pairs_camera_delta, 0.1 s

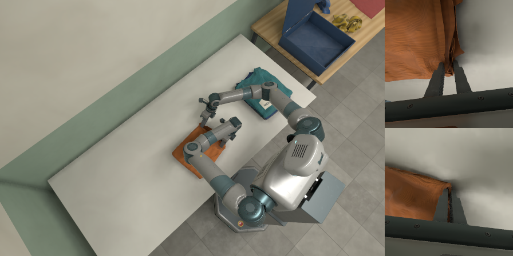R 74 -21 1715, -26 61 75, 60 -51 62, 6. L 210 114 1670, -18 54 83, 62 -59 52, 21. Base. Camera 2425, -1 -35 -94

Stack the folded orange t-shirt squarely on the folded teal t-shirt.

R: position x=+0 y=+0 z=+1 rotation rx=+0.1 ry=+0.0 rz=+0.0 grip=-1 | L: position x=-3 y=+3 z=+1 rotation rx=-2.7 ry=-2.4 rz=+0.9 grip=-3 | base forward=+0 left=+0 turn_left=+0.0
